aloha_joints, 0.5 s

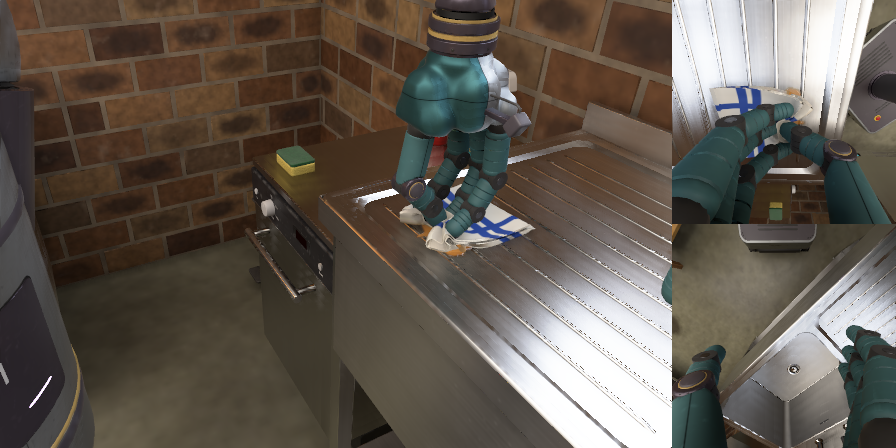R joints -18 50 3 83 -25 58 -54, 737 44 1091, 0 0 -100, 0 100 0, 202, tips 0 -119 232, 37 116 235, 0 116 235, -37 116 235. L joints 28 30 -4 120 -41 23 51, 496 474 928, 2 1 -100, -71 -71 -2, 0, tips 0 7 229, 37 3 229, 0 -21 236, -37 7 229. Torso joints 201. Camera 537 -229 1343, -23 81 -54, 96 28 2
[0.493, 0.521, -0.066, 2.098, -0.716, 0.406, 0.883, 0.00, 0.000, 0.007, 0.229, 0.037, 0.003, 0.229, 0.000, -0.021, 0.236, -0.037, 0.007, 0.229, -0.320, 0.868, 0.052, 1.442, -0.441, 1.005, -0.944, 1.00, 0.000, -0.119, 0.232, 0.037, 0.116, 0.235, 0.000, 0.116, 0.235, -0.037, 0.116, 0.235, 0.201]

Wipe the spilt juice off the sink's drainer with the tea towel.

[0.390, 0.536, -0.096, 2.147, -0.744, 0.393, 1.001, 0.00, 0.000, -0.011, 0.219, 0.037, 0.005, 0.229, 0.000, -0.001, 0.229, -0.037, 0.008, 0.228, -0.321, 0.870, 0.052, 1.441, -0.442, 1.004, -0.943, 1.00, 0.000, -0.119, 0.232, 0.037, 0.116, 0.235, 0.000, 0.116, 0.235, -0.037, 0.116, 0.235, 0.202]
